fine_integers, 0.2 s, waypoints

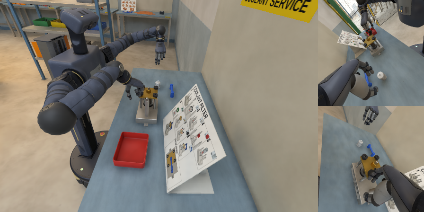R 367 -91 1005, 0 0 -100, 62 78 0, 37, tips 16 20 124, 24 72 125, 6 72 125, -10 40 66, -22 39 60. L 427 334 1043, 0 0 -100, -17 99 0, 38, tips 15 -20 124, 24 -73 125, 6 -74 125, -10 -40 66, -21 -39 60. Base. Camera 572 -768 1497, -7 78 -62, 99 14 6
36679,-9131,100525,-10385,-29636,-55,3672,1552,2008,12395,2381,7179,12540,621,7179,12520,-958,4020,6594,-2155,3855,5987,42718,33361,104329,-2700,31286,12,3812,1484,-2036,12423,2358,-7338,12541,616,-7358,12495,-982,-3987,6609,-2100,-3877,6001,0,0,0

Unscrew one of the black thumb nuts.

39168,-8986,100513,-10411,-29621,8,3760,1558,2012,12396,2386,7349,12562,621,7279,12520,-958,4020,6599,-2140,3856,5998,42774,33448,104279,-2701,31291,11,3786,1496,-2014,12425,2353,-7298,12472,614,-7363,12492,-987,-3988,6593,-2085,-3917,5985,4,0,4
